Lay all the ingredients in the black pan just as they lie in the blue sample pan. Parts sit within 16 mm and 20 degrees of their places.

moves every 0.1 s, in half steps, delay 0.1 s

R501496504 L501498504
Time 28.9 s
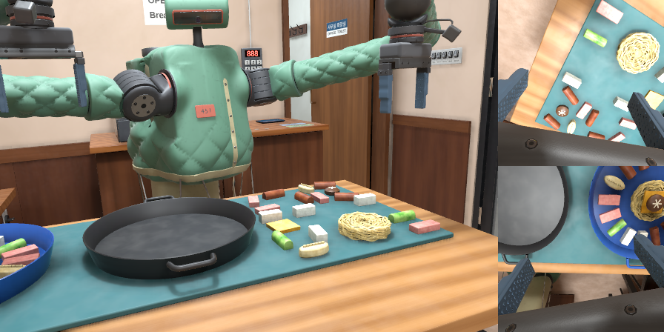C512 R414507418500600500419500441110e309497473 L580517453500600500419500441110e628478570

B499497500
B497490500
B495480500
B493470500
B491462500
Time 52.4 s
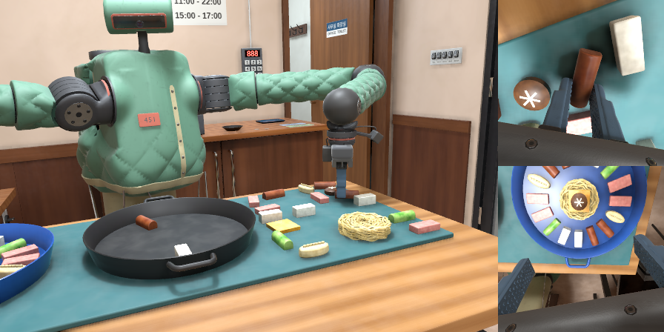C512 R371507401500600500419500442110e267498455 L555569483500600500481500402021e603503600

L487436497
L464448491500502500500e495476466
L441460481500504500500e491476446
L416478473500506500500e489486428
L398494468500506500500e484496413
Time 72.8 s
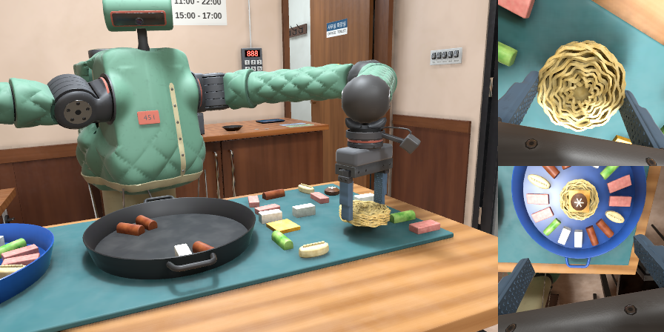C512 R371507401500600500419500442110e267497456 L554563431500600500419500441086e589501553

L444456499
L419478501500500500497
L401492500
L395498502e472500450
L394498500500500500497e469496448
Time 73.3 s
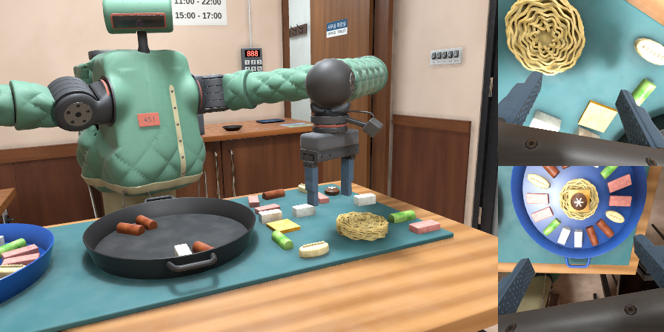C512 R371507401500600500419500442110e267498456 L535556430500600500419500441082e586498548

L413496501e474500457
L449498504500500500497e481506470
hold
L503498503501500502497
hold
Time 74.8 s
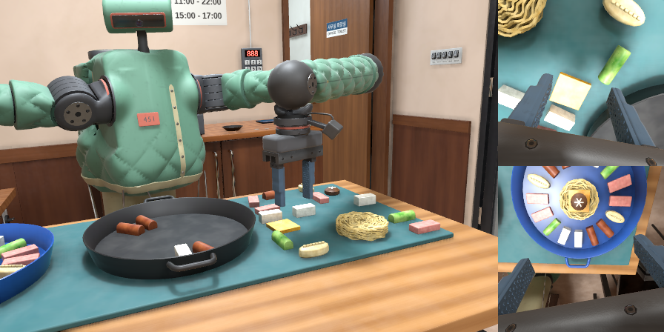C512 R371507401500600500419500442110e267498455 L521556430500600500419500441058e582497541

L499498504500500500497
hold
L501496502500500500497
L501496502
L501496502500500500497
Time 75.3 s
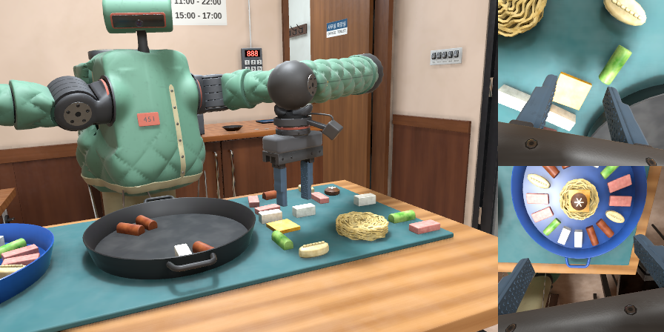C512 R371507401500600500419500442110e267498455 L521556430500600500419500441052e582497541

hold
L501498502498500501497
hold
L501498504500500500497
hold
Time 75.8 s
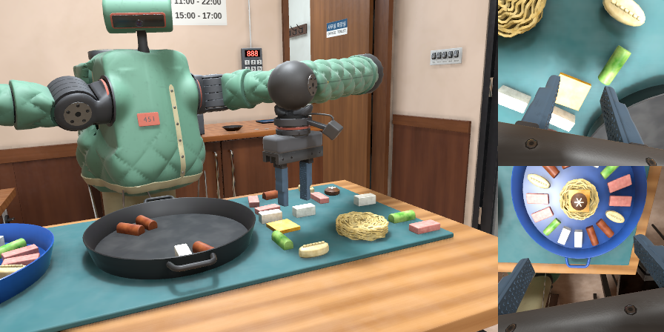C512 R371507401500600500419500442110e267498455 L521557430500600500419500441043e582497541

L499496502500500500497
hold
L501496504500500500497
hold
L501498504500500500497
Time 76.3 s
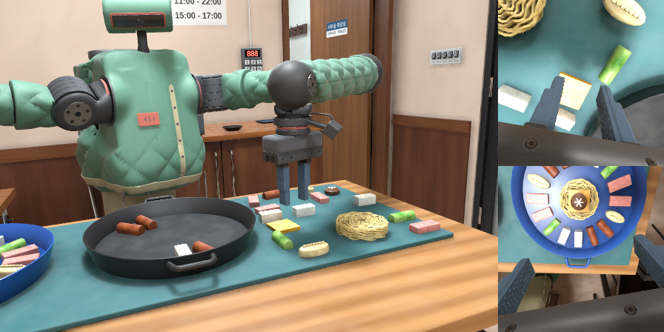C512 R371507401500600500419500442110e267498455 L521556430500600500419500441037e582497541

hold
L501498502500500500497
hold
L501496502498500501497
hold
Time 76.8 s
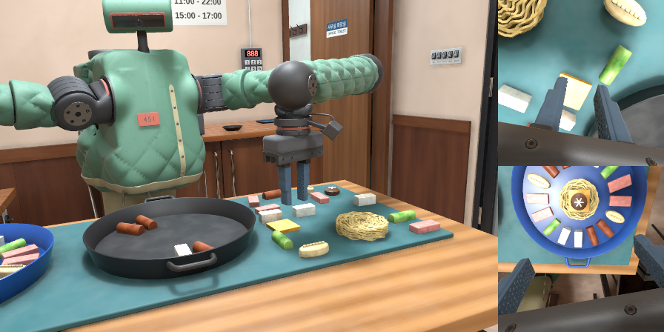C512 R371507401500600500419500442110e267498455 L521557430500600500419500441028e582497541

L499496504500500500497
hold
L501498502500500500497
hold
L501498502500500500497
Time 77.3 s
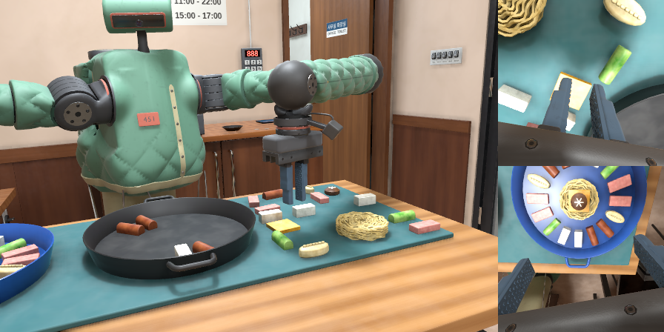C512 R371507401500600500419500442110e267498455 L521556430500600500419500441022e582497541

hold
L499496504500500500497
hold
L501496502500500500497
hold
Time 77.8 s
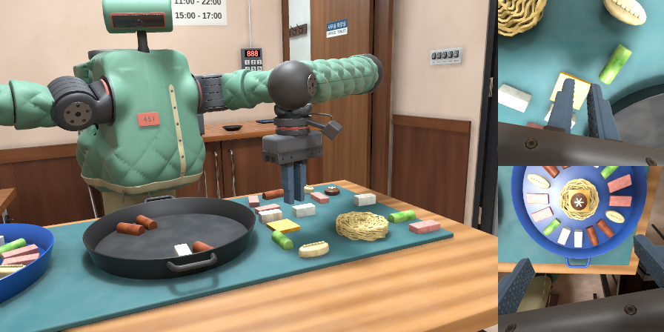C512 R371507401500600500419500442110e267498455 L520556430500600500419500441013e582497541

L501498502498500501497
hold
L501496504500500500497
hold
L501496502500500500540
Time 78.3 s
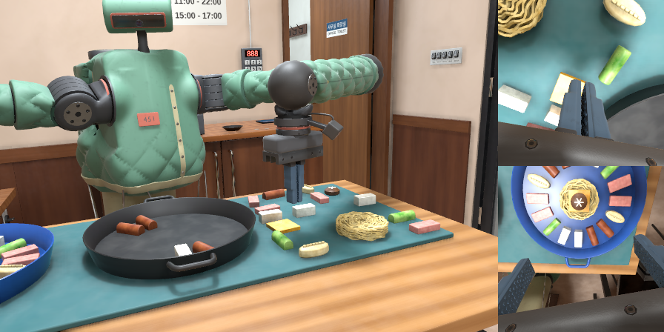C512 R371507401500600500419500442110e267498455 L521556430500600500419500441003e582497541

L505498503500500500540
L514498505500500500540
L538498504498500501540
L566500505498500501540
L589506507500500500540e515510523
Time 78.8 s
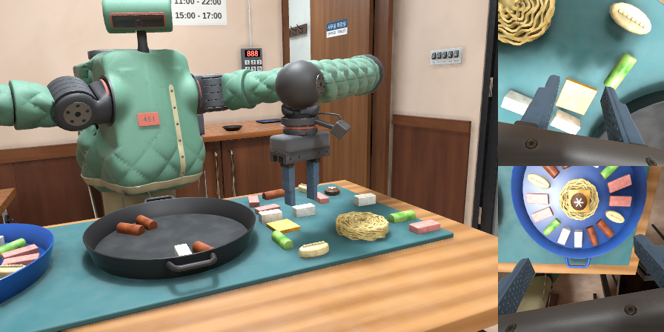C512 R371507401500600500419500442110e267498455 L526557430500600500419500441058e583498543

L599514506500500500540e515510525
L599520504
L593528506
L568528506
L538524504
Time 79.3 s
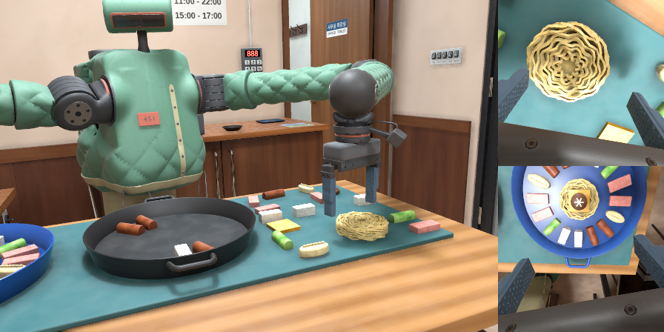C512 R371507401500600500419500442110e267498456 L550562431499600500419499441109e588501552

L518514503
hold
hold
hold
L501516502500500500497
L499534502500500500496
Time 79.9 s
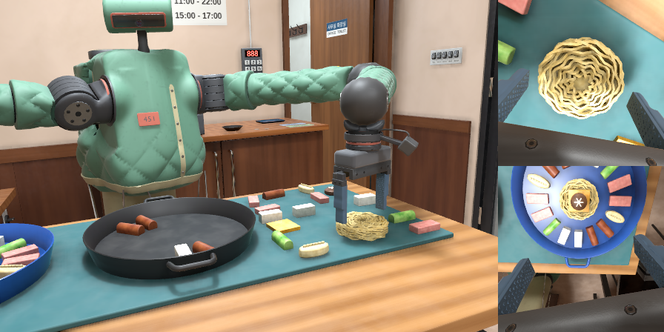C512 R371507401500600500419500442110e267498456 L553565431500600500419500441109e589503553

L499536502e492518486
Re505492495 L499524502500500500497
L501512504e495512489
L501500502498500499497
hold
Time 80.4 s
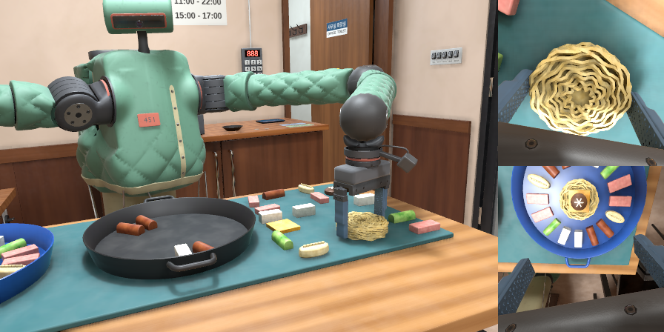C512 R371506401500600500419500442110e267498455 L553572431500600500419500441102e589505553

L501500502500500500497
hold
L499498502500500500497
hold
hold
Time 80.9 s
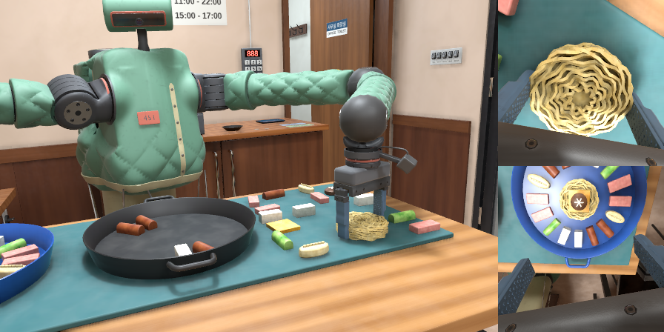C512 R371507401500600500419500442110e267498456 L553573431500600500419500441095e589506553

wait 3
L501498502500500500497
L501498502500500500496
L501498502500500500509
L501498504500500500497
hold
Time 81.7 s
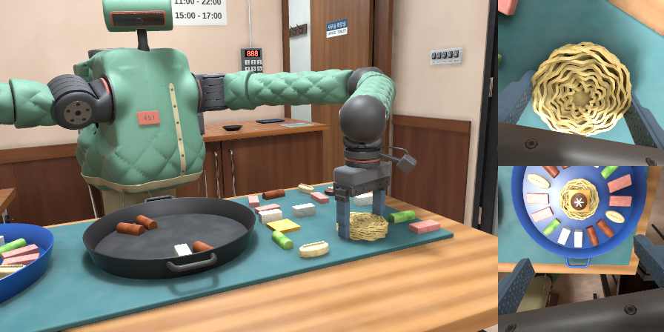C512 R371507401500600500419500442110e267498456 L553573431500600500419500441092e589506552

hold
L501496502
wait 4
L501496502498500501497
L501496502498500501496
L499498504500500500509
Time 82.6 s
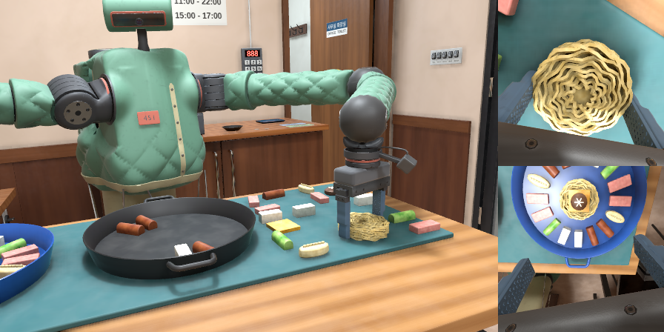C512 R371507401500600500419500442110e267498456 L553573431500600500419500441090e589506553

L499498504500500500497
hold
hold
L501496502500500500496
L501496502500500500509
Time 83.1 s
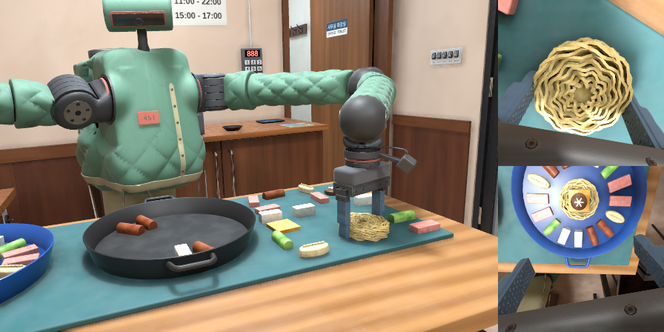C512 R371507401500600500419500442110e267498456 L553573431500600500419500441087e589506553

L501498502500500500497
L501498502500500500496
L501498502500500500509
L501498502500500500497
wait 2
L499496504498500501509
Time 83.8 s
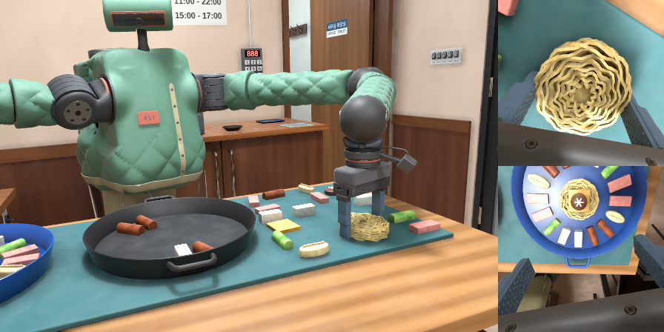C512 R371507401500600500419500442110e267498456 L553573431500600500419500441085e589506552

L499496504500500500497
L501496502500500500496
L501498502500500500509
hold
L501498504500500500497
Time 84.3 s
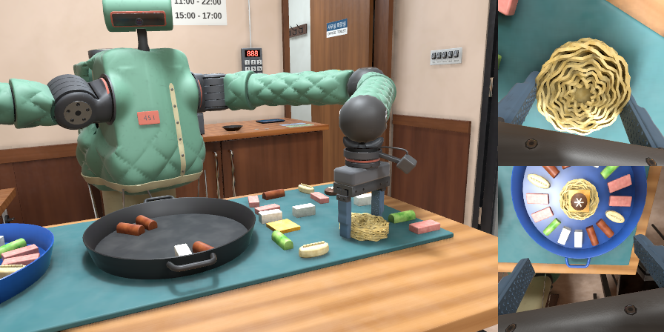C512 R371507401500600500419500442110e267498456 L553573431500600500419500441083e589506553

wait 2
L501496502500500500509
L501496502500500500497
L499496502500500500496
L499498502500500500509
hold
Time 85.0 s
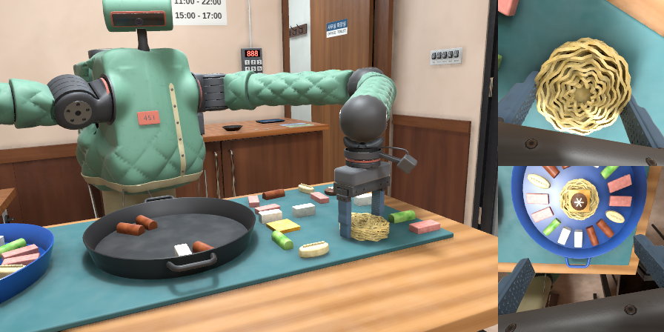C512 R371507401500600500419500442110e267498456 L553573431500600500419500441083e589506553

hold
L501470504
L501444504
L497428503
L488434501e492474488
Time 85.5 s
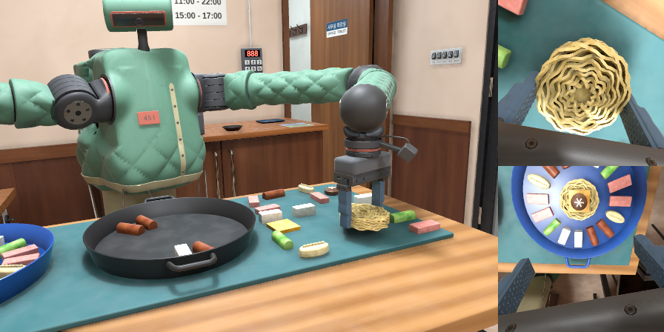C512 R371507401500600500419500442110e267498456 L553566431500600500419500441083e589504553

L467446501e488478480
L444460501e484484473
L419480501e480494466
L402488500e476498457
L394496500e472500452
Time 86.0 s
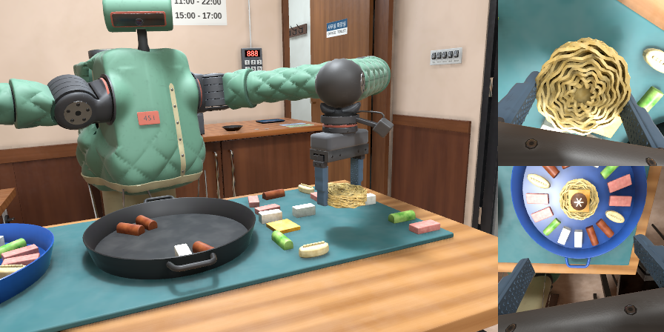C512 R371507401500600500419500442110e267498456 L540556431500600500419500441083e587498550

L394496500
L396496499
L396496499
L394496500e462500444
L395496502
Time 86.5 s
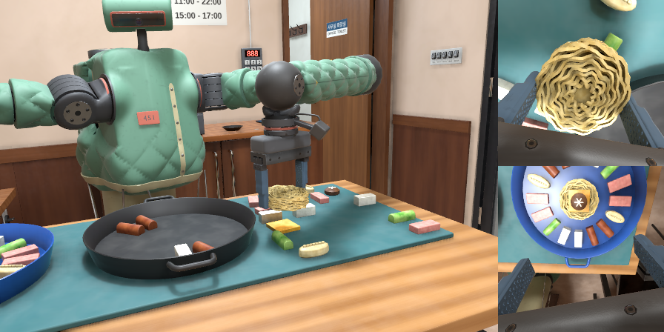C512 R371507401500600500419500442110e267498456 L512556430500600500419500441083e580498539

L397496501
L394498500
L396496499e451500441
L399496501
L395498502
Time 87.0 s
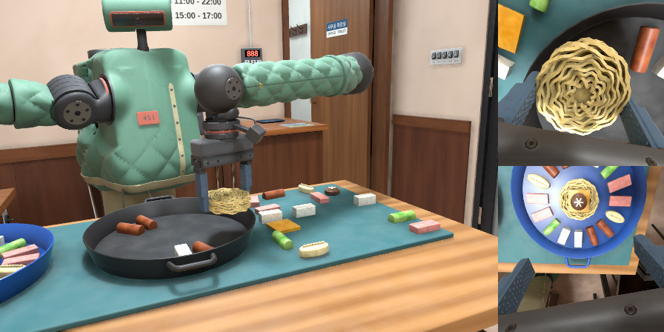C512 R371507401500600500419500442110e267498455 L485556429500600500419500441083e570497525

L397504501
L413510501
L430516501e452512455
L457520501
L480518501
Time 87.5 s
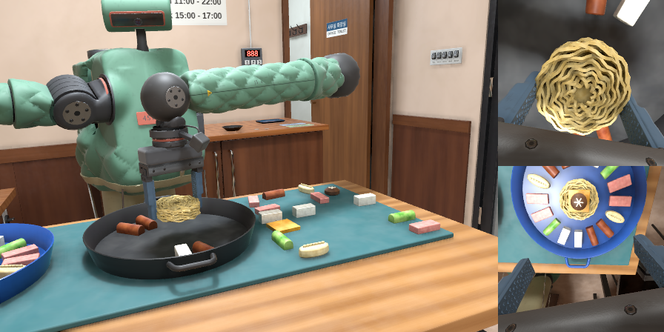C512 R371507401500600500419500442110e267497455 L462560429500600500419501441083e558497513

L493510504
hold
hold
hold
L501520502
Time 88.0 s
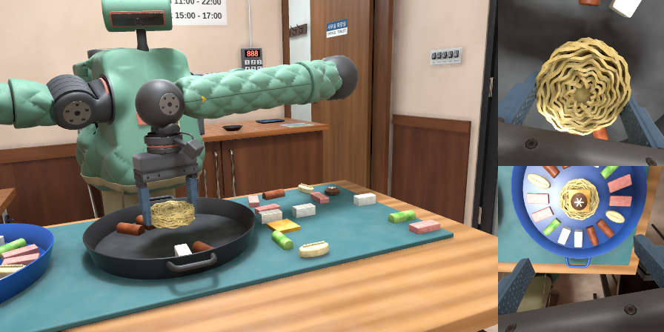C512 R371507401500600500419500442110e267497455 L461562429500600500419500441083e556499512

L501542502
L501546502
L502530501
L501514504
L501506504498500501522
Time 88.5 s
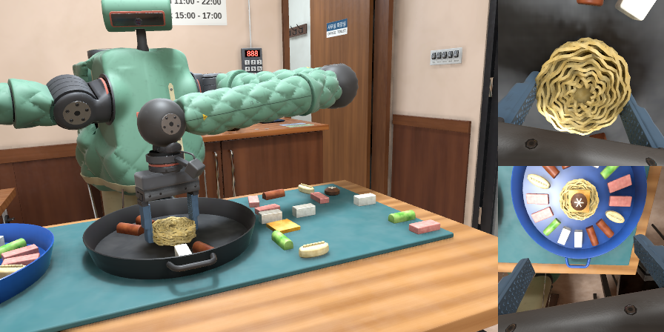C512 R371507401500600500419500442110e267497455 L461571429500600500419500441083e556504511

hold
L501498502
hold
hold
hold
L499474504
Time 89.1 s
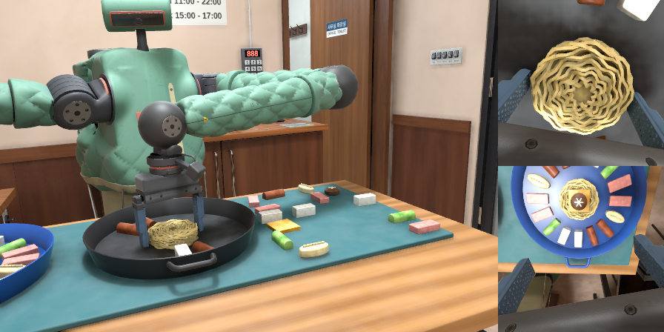C512 R371507401500600500419500442110e267497455 L461572429500600500419500441105e556505511

L501450504e490474492
L505436503
L512440505500502500460
L530452510500504500460
L553464512500506500460
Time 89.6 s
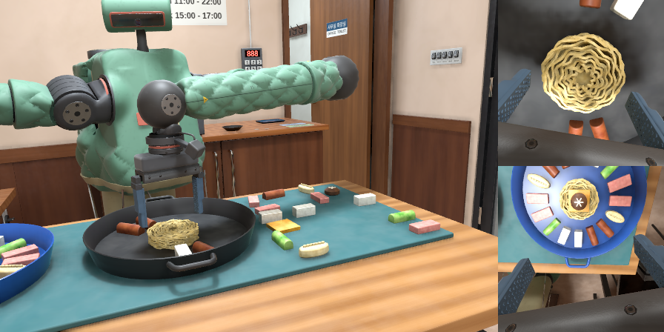C512 R371507401500600500419500442110e267497455 L462561429500600500419500442105e557498512

L578480518500506500465
L591490521500508500500e546500546
L593496522500508500500
L593496522500508500500
L593498522500508500500
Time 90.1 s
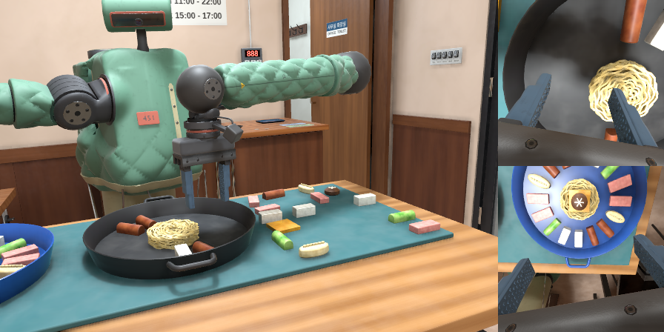C512 R371506401500600500419500442110e267497455 L481556433500600499415499447064e569496524

L595498522500510500500e538508548
L595502522500510500500e536506548
L593508522500508500500e534512547
L582520521499506498500e528516540
L567530517499506498500
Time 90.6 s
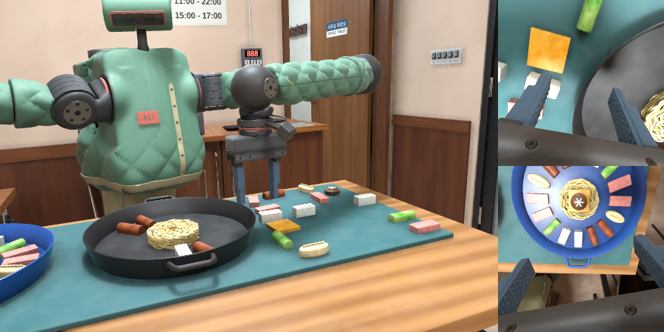C512 R371507401500600500419500442110e267497456 L505557438499600500411499454064e581498540

L542534509
L520532505500502500500
L505518503
hold
L501496504
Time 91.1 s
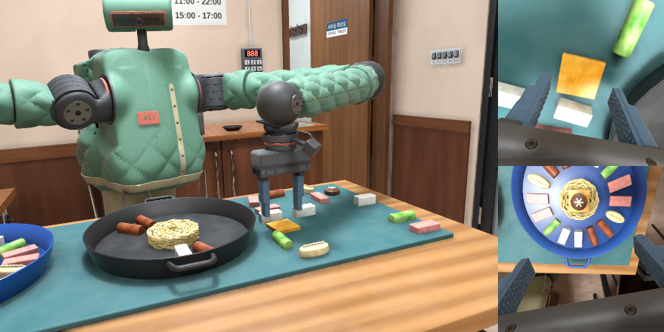C512 R371507401500600500419500442110e267498456 L515565440500600500410500457064e585502546

hold
L501500504500500500497
L501516502500500500496
L501532502500500500497
L501534502
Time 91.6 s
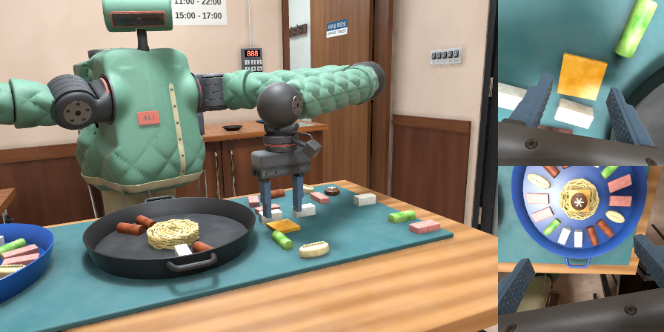C512 R371507401500600500419500442110e267498456 L515567440500600500410500457060e585503546

L499526504500500500497
L499512504
L501504504500500500497
hold
L501500502500500500497
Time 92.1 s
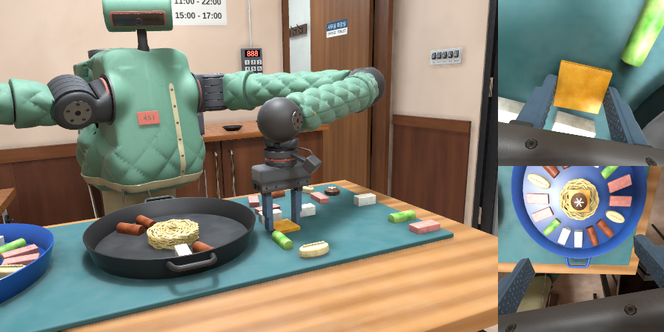C512 R371507401500600500419500442110e267498456 L515573440500600500410500457052e585506546

hold
hold
Re507492494 L501472502e495486491
L499446502
L496430501
L488434501
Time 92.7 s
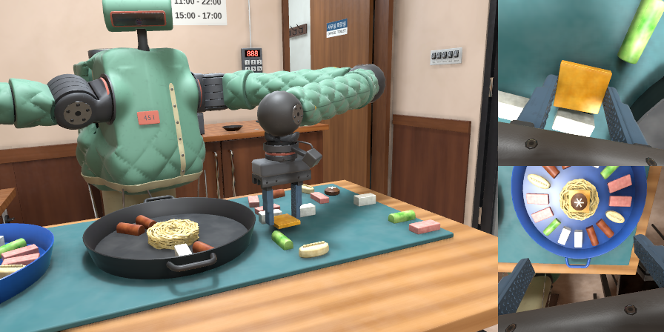C512 R371507401500600500419500442110e267498455 L515568440500600500410500457051e585503546

L470446496500502500500
L448460493e475482461
L426478487500504500500e464490446
L412490483500506500500e455498434
L404496483500506500500e449502429
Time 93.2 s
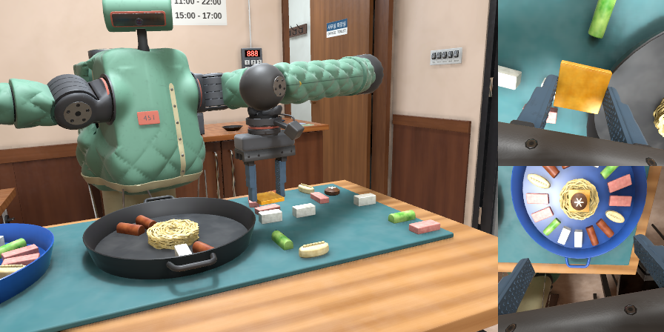C512 R371507401500600500419500442110e267498455 L505556438500600500409500458051e581497540

L404496483498504501500e448504431
L404496483498504501500e447502434
L405498485500506500500
L405498485500506500500
L406500484
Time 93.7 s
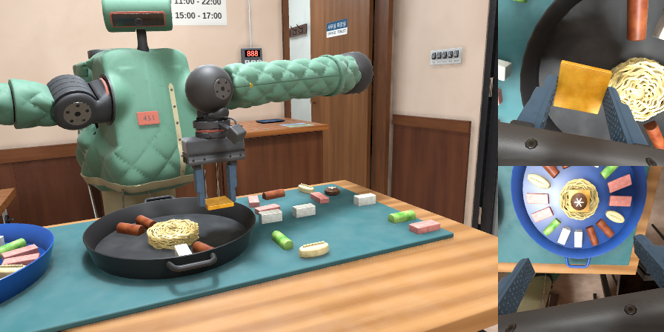C512 R371507401500600500419500442110e267498455 L480556433500600500407500463051e568496524

L422506486499504502500
L437508488e452510455
L461510494500502500500
L482508501
L495504504
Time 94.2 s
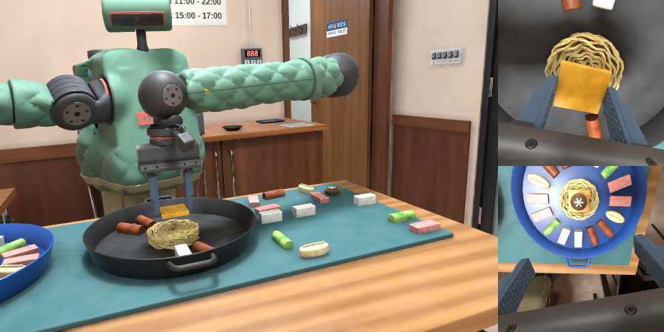C512 R371507401500600500419500442110e267498455 L462558429500600500406500466051e557497512

hold
hold
hold
L499512502
L501526502
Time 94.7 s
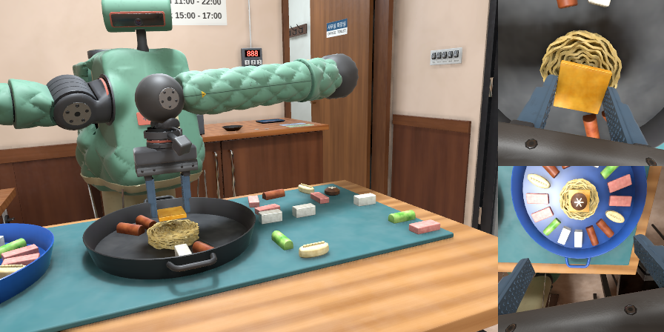C512 R371507401500600500419500442110e267498455 L461559429500600500406500466051e556498512

L501530502
L501518502
L501508504
L501502504498502501510
hold
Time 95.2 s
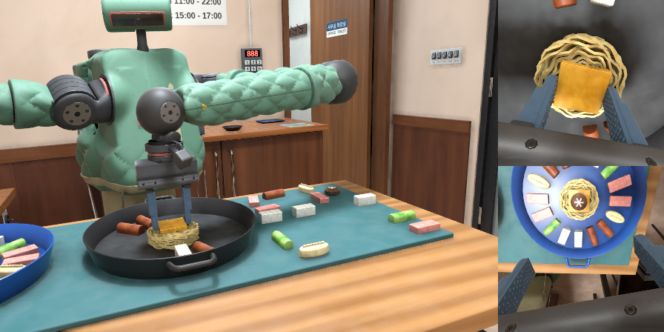C512 R371507401500600500419500442110e267498455 L461565429500600500406500466051e556501511

L499498502500500500500
hold
L501498502
hold
L501498504
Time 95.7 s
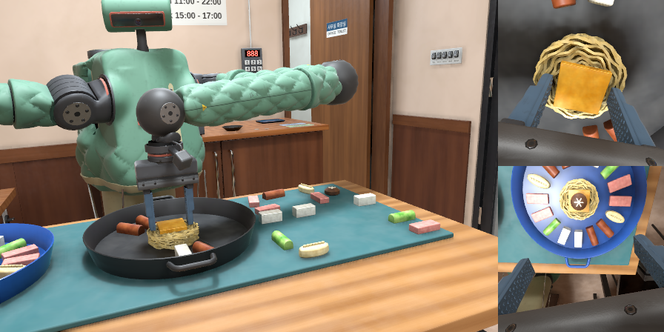C512 R371507401500600500419500442110e267498455 L461566429500600500406500466061e556502511

hold
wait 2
L501478502
L501462502
L504452505
L511456509500500500476e501480502
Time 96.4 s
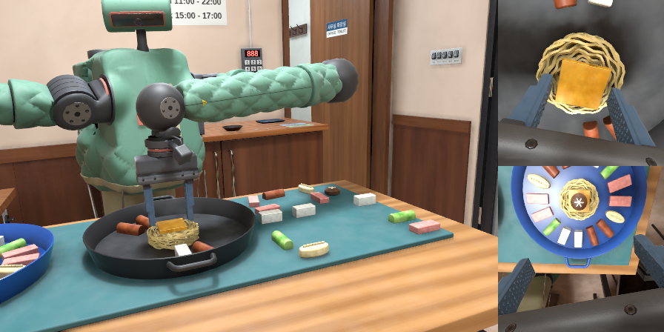C512 R371507401500600500419500442110e267498455 L461562429500600500406500466061e557500512

L531464521
L551472536
L573484548
L586492557500502500500e561500564
L594496561
